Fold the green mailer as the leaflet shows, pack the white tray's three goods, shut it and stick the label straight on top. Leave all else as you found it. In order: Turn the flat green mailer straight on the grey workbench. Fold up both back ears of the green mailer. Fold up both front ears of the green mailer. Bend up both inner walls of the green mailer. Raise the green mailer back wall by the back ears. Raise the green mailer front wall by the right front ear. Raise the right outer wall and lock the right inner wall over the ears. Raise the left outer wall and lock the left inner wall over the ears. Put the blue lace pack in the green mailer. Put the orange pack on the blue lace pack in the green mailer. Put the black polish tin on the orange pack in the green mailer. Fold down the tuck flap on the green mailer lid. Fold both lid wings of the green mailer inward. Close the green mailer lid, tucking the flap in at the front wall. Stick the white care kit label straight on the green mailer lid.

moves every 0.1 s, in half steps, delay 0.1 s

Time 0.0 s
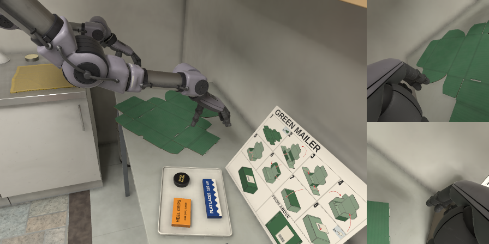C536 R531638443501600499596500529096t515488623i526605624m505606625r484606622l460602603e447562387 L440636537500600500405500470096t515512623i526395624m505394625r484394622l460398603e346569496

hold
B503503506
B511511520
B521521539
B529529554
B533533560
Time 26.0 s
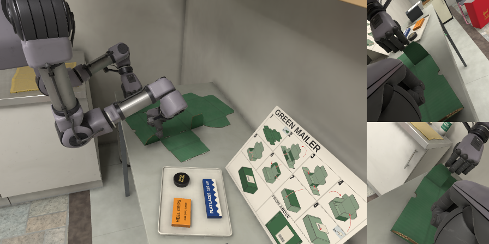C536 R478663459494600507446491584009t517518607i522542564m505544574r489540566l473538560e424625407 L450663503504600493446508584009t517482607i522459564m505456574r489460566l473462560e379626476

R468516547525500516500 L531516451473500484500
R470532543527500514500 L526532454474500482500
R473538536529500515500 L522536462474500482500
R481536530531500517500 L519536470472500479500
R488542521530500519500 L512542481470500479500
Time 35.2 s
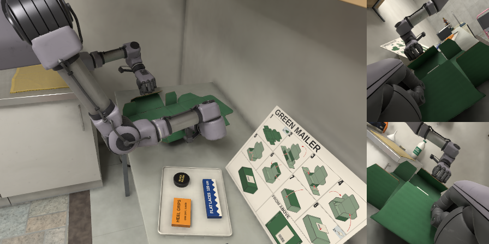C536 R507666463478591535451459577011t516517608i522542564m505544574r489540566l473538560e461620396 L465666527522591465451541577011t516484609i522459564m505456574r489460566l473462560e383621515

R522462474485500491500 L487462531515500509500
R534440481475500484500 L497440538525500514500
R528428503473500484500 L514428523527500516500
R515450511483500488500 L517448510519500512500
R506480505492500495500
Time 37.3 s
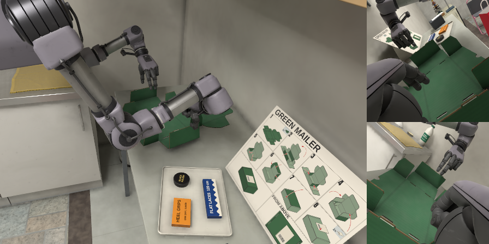C536 R513652461488598518447479582009t516518608i522541565m505544575r489540566l473538560e463619399 L466652534512598483447521582096t515512623i526394624m505394625r489460566l473462560e387620515

Rt499479515i501531558m500528543
Rt500475510i505563546m500552543
Rt500480503i505558519m500554525
Ri503533500m500533506
Rt500496499i501513497m500515500
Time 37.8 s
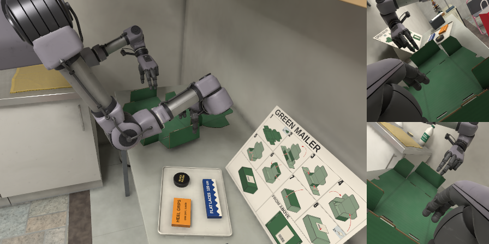C536 R513652461488598518447479582092t515490624i525598627m505597626r489540566l473538560e463619400 L466652534512598483447521582096t515512623i526394624m505394625r489460566l473462560e387620515

hold
Rm500503500
hold
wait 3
R503500510498500500500t500505502i500499501m500499500 L512500499502500502500t500499500i500505501m500501500
R508500521494500497500t500509502i500495501m500496500 L522500498504500504500t500496501i499509501m500504500
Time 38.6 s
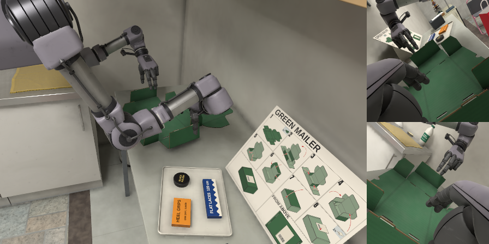C536 R513652461489598518447479582096t515488623i526604625m505606626r489540566l473538560e463619400 L466652534511598483447520582096t515512623i526395624m505394625r489460566l473462560e388620515

R511498529494500497500t500512501i499492501m500492500 L530496497504500504500t500493501i499511501m500508500
R509498529494500497500t500511500i499491500m500490500 L528496499506500505500t500491501i499510500m500510500
R508498527494500497500i499490500m500490500 L526498496506500505500t500490500i499510500m500510500
R508498527494500497500i499490500m500490500 L528498497506500505500t500490500i499510500m500510500
R509498529494500495500t500502499i499490500m500489500 L530498497506500505500t500490500i499511500m500511500
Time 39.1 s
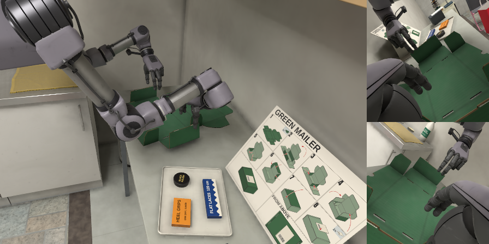C536 R515652467490599512447484583073t515504625i524591626m505593625r489540566l473538560e464616410 L473652533507599487446515583075t515499624i524412625m505407625r489460566l473462560e398618512

R508498527494500495500t500505500i499490500m500489500 L528498497504500504500t500489500i499511500m500511500
R507498529494500497500t500509500i499490500m500489500 L528498497504500504500t500489500i499511500m500511500
R510498527494500497500t500510500i499490500m500489500 L528498499506500505500t500489500i500505500m500511500
R510498527494500497500t500509500i500495500m500495500 L528498499506500505500t500491500i500503500m500505500
R508498527494500497500t500509500i500497500m500495500 L526498496506500505500t500497500m500505500
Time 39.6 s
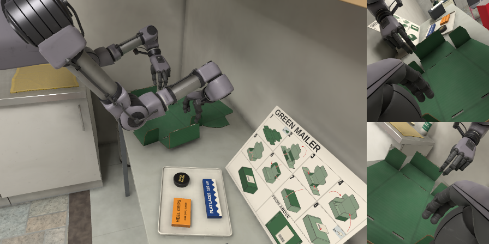C536 R518652474493599507447490584047t515513625i523575626m505576626r489540566l473538560e466613419 L480651532503600491446509584043t515483624i523426625m505424625r489460566l473462560e407614509

R507498529494500497500t500508499i500494499m500495499r500500499l500500499 L528498497506500505500t500497500
R510498527494500497500t500499500i500499500m500498500r500499500l500499500 L528498497506500503500t500495499i500504499m500504499r500500499l500500499
R510498527494500497500t500500499r500500501 L528498497506500503500t500499500i500501500m500501500r500500499l500501500
R508498527494498495500t500501500i500502500r500500501 L526498496506500505500r500500501l500500501
R508498527494500495500 L528498497504500504500t500501500r500500501l500500501
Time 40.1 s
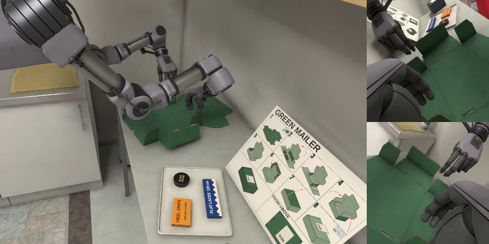C536 R520651481495600502446496584038t515519624i523572626m505572625r489540566l473537560e468608427 L487651532499600496446503584035t515478624i523429625m505428625r489460565l473463559e415610507

R508498527494500497500l500501500 L526498496504500504500i500499500
R507498517 L516498497
L506500501
R498500500
hold
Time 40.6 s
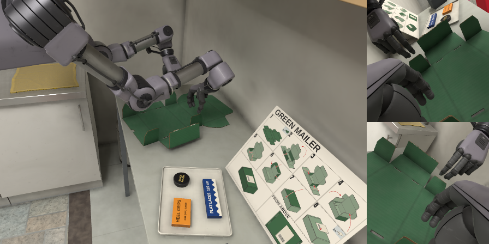C536 R521651485496600499446499584036t515521624i523572625m505573626r489540567l473538560e469606431 L492651531497600498446500584036t515479624i523427625m505428625r489460566l473463560e419607507

L500500500
hold
hold
L498500500
hold
hold
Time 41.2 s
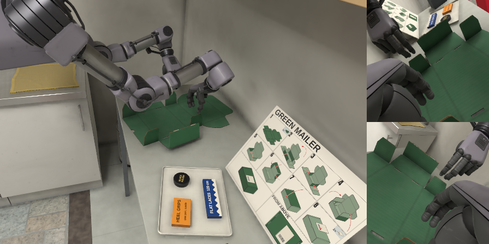C536 R521651485497600499446499584036t515521624i523572625m505573626r489540567l473538560e469606431 L491651531497600498446500584036t515479624i523427625m505428625r489460566l473463560e419607507

hold
R500520500 L502520502
R502542500 L502542502
R502554500 L500554500
R502552500 L502552500
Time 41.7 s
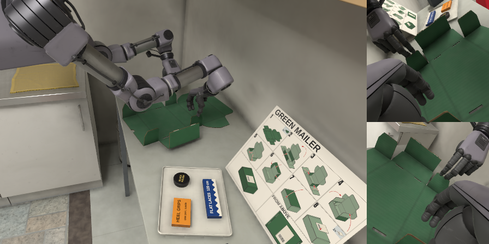C536 R522658485496600499446499584036t515521624i523572625m505573626r489540567l473538560e469605430 L492658531497600498446500584036t515479624i523427625m505428625r489460566l473463560e419607508

R502550500 L502550502
R502548500 L502548502
R500530500 L500532500
R500510500
hold
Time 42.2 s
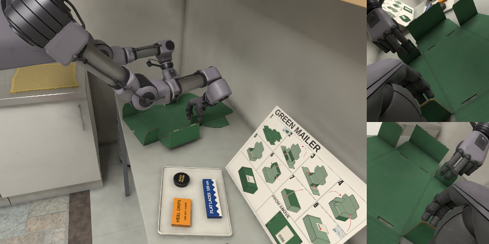C536 R522667486496600499446499584036t515521624i523572625m505573626r489540567l473538560e471604431 L492667532497600498446500584036t515479624i523427625m505428625r489460566l473463560e420606509

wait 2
Rt500502500i500498500m500498500 Lt500499500i500501500m500502500
Rt500505500i500495500m500495500 Lt500496500i500504500m500505500
Rm500494500 Lm500505500
Rt500504500i500495500m500494500 Lt500496500i500504500m500505500
Rt500504500i500495500m500494500 Lt500497500i500504500m500505500
Rt500504500i500495500m500494500 Lt500497500i500504500m500505500
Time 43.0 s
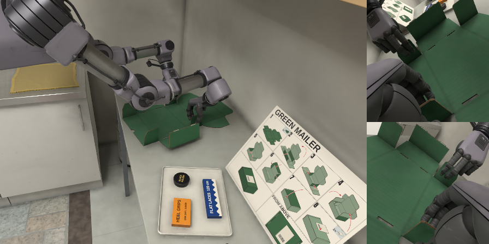C536 R522667486497600499446499584024t515527624i522566625m505566626r489540567l473538560e471604431 L492667532497600498446500584026t515474624i522432625m505434625r489460566l473463560e420606509

Rt500504500i499495500m500494500 Lt500497500i500504500m500505500
Rt500504500i499495500m500494500 Lt500497500i500504500m500505500
Rt500504500i499495500m500494500 Lt500497500i500504500m500505500
Rt500504500i499494500m500494500 Lt500496500i500504500m500506500
Rt500504500i499494500m500494500 Lt500496500i500505500m500506500
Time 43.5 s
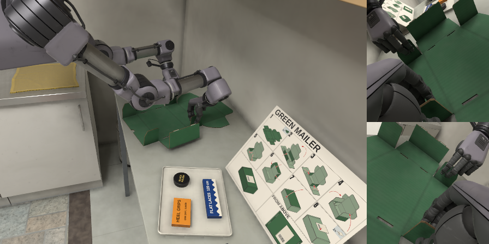C536 R522667486497600499446499584009t515533624i521558626m505556626r489540567l473538560e471604431 L492667532497600498446500584015t515470624i522438625m505442626r489460566l473463560e420606509

Rt500505500i499494500 Lt500496500i500505500m500506499
Rt500505500i500495499 Lt500496500i500505500
Rt500501499i500498499m500498499 Lt500496500i500505500m500503500
Rt501515494i499492496m500491495r500500498l500500499 Lt500496500i500505500
Rt503529486i499486493m500484490r500500497l500500497 Lt500494499i500503499m500503499r500500499l500500499
